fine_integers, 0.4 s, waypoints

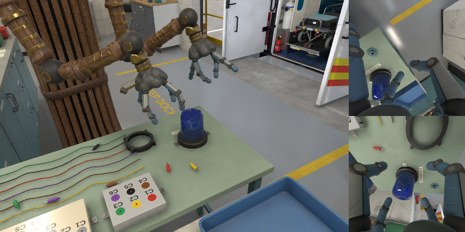R 603 158 165, 26 21 -94, -47 88 7, 143, tips 0 -81 178, 81 0 179, 0 81 179, -81 0 179. L 565 461 198, 36 16 -92, -14 98 12, 30, tips 0 24 179, 146 0 158, 0 -25 179, -146 0 157. Camera 1331 -292 667, -70 48 -53, 60 80 -7
60276,15755,16527,-6674,27507,2089,14275,0,-8119,17834,8101,36,17870,-22,8116,17867,-8136,-9,17880,56452,46064,19760,-1549,27477,2070,2962,0,2433,17865,14579,1,15782,-12,-2489,17911,-14600,1,15746

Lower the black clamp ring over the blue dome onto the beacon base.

56038,9695,13963,-14521,25998,508,14311,0,-8143,17833,8138,37,17869,-23,8134,17857,-8213,-10,17866,56495,46152,19703,-1552,27481,2086,2913,0,2413,17856,14573,2,15795,-6,-2455,17868,-14591,1,15756
